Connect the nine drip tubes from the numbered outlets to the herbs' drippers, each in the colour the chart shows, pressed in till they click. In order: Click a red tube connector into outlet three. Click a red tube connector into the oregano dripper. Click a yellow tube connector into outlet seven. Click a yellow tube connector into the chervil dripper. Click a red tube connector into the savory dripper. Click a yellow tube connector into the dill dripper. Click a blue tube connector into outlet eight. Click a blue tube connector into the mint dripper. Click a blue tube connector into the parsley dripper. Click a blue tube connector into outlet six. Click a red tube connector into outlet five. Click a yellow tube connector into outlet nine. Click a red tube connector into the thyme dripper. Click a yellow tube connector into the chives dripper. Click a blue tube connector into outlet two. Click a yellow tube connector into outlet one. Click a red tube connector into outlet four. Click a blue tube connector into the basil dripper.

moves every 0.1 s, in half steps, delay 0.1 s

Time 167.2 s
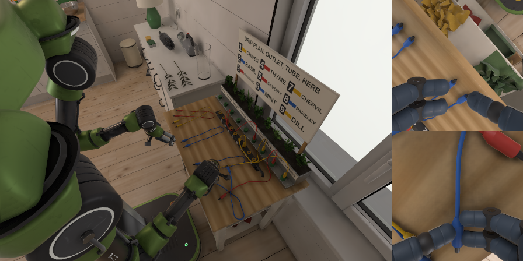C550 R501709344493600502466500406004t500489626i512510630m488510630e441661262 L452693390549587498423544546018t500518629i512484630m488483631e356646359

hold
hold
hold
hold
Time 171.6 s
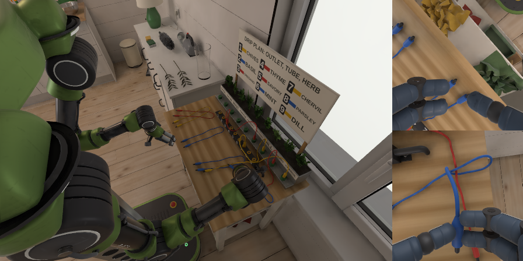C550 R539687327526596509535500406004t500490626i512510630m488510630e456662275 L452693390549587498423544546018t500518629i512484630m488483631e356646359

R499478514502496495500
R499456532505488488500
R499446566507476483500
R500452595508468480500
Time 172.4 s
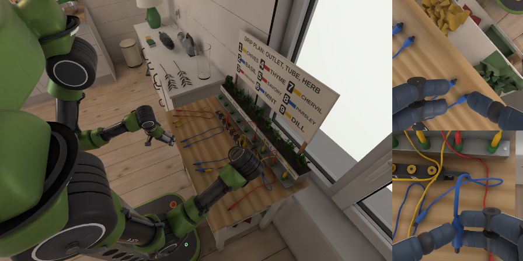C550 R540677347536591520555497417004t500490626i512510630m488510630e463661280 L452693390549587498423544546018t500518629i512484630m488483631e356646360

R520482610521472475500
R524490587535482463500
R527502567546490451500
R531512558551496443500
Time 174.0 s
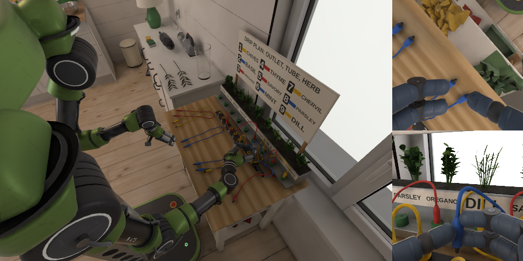C550 R552693381579503561561490422004t500490626i512510630m488510630e458661279 L452693390549587498423544546018t500518629i512484630m488483631e356646359

hold
hold
R496506497
R494512494501500497500
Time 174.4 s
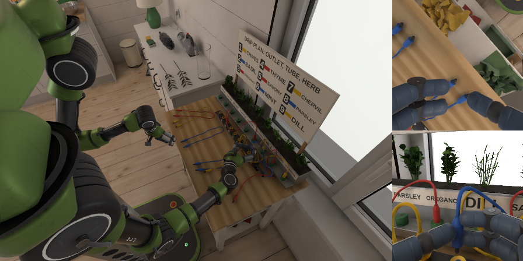C550 R552693380579503561561490422004t500490626i512510630m488510630e458661279 L452693390549587498423544546018t500518629i512484630m488483631e356646359

R494516494
R498512496
R501510502
R504508503
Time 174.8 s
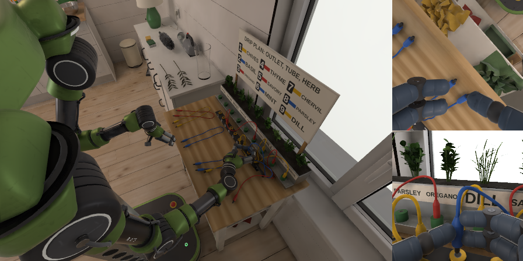C550 R552695380579502561561489422004t500490626i512510630m488510630e458661279 L452693390549587498423544546018t500518629i512484630m488483631e356646359

R504508503
R500508500
R499510498
R499510498
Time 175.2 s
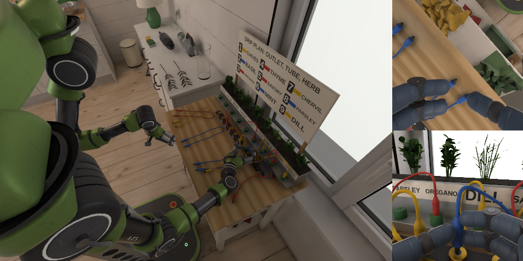C550 R552697380579502561561489422003t500491625i512510630m488510630e459661280 L452693390549587498423544546018t500518629i512484630m488483631e356646359

R499510498
hold
hold
hold
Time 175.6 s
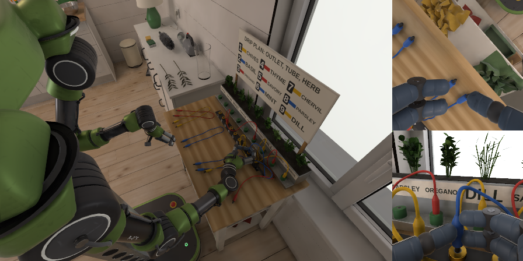C550 R552698380579501561561489422003t500491625i512510630m488510630e460661280 L452693390549587498423544546018t500518629i512484630m488483631e356646359

hold
R496504497
R495504498
R494504497
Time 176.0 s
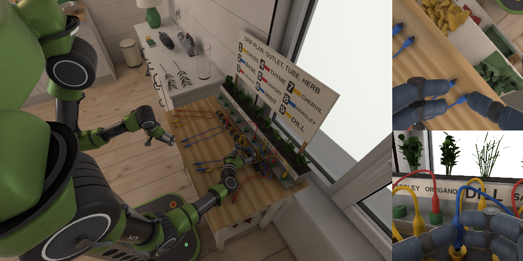C550 R552698380579501561561489422003t500491625i512510630m488510630e460661280 L452693390549587498423544546018t500518629i512484630m488483631e356646359

hold
hold
hold
R496508497
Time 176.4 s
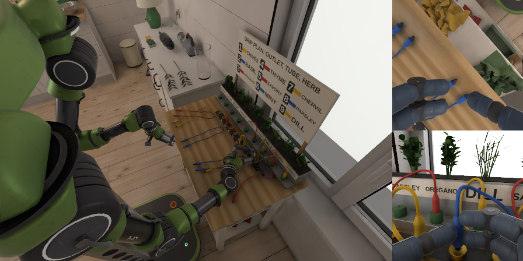C550 R552698380579501561561489422003t500491625i512510630m488510630e459661280 L452693390549587498423544546018t500518629i512484630m488483631e356646359

R496512497
R496518497
R496522497
R495524496
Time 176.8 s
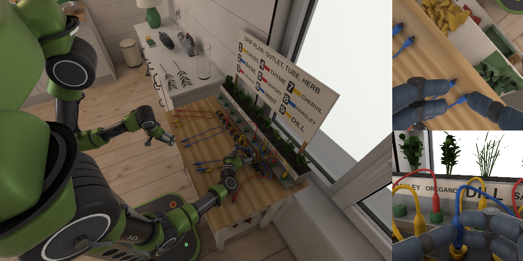C550 R552699380579501562561489422003t500491625i512510630m488510630e460661281 L452693390549587498423544546018t500518629i512484630m488483631e356645359

R495526496
R496524497
hold
hold
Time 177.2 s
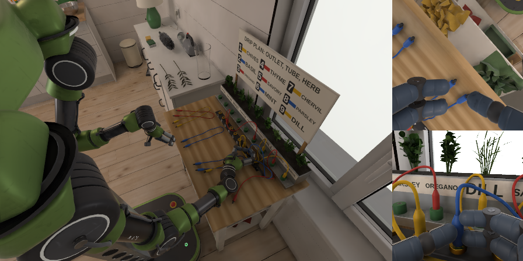C550 R552700380579501561561489422003t500491625i512510630m488510630e460661281 L452693390549587498423544546018t500518629i512484630m488483631e356645359

hold
R497508499
R500500500500500500500t500512492i500487492m500486492 L503500501500498500500
R500498500t500508495i500491494m500491494 L511500503495484496500
R497498499t500499501i500500498m500500498 L520500508492468489500
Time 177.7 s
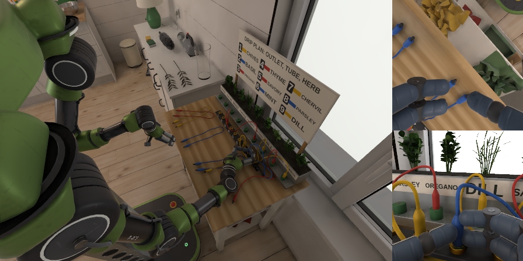C550 R552700380579501561561489422003t500491625i512510630m488510630e460661281 L452693390549587498423544546018t500518629i512484630m488483631e356646360

R489498492t500492504i500506500m500506500 L528500510486448482500
R477496483t500491504i500507500m500507500 L534500514483436480500
R463494472t500491504i500506501m500506501 L540500515480428479500
R454492465t500503502i500496501m500496501 L543500513478426480500
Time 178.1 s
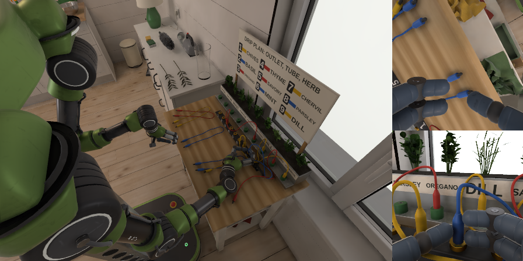C550 R550700379579501562561489422015t500483629i512516630m488516630e457661278 L458693392556582507418555517018t500518629i512484630m488483631e360647358

R450490461t500505500i500495500m500496500 L547500507475426482500
R451488458500498500500t500506499i500495500m500495500 L552502500471426484500
R451482458499494507500t500506500i500495500m500495500 L554502487467426486500
R453474459498488517500t500505500i500495500m500495500 L555500475465426489500
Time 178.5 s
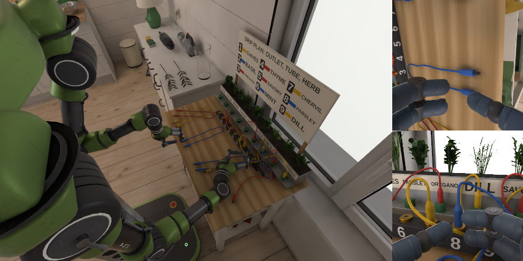C550 R543698373579501562561489422009t500487630i512512631m488513631e450662272 L465693394559578520425562479018t500518629i512484630m488483631e364650360

R456460464490484528500t500505500i500495500m500495500 L550500462461428496500
R461448469479482538500t500505500i500495500m500495500 L546500455459430499500
R465436473467486545500t500503498i500498499m500498499 L540502452458434506500
R471426475457492548500t500508494i500494496m500494496 L534502453460436510500
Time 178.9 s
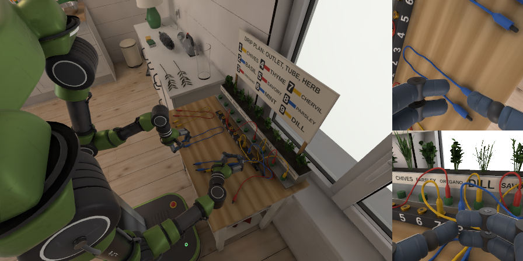C550 R535693367572515568569495428000t500493630i512507631m488507631e441661265 L474693389552581527446556437018t500518629i512484630m488483631e372655366

R473426474449504545500t500513489i500489493m500489493 L531500452461438516500
R472432469442516540500t500515488i500487492m500487492 L530500450459438522500
R470452452444514514500t500510494i500492496m500492496 L533502451458438527500
R470476434448500482500t500505498i500496498m500496498 L532504454459438533500
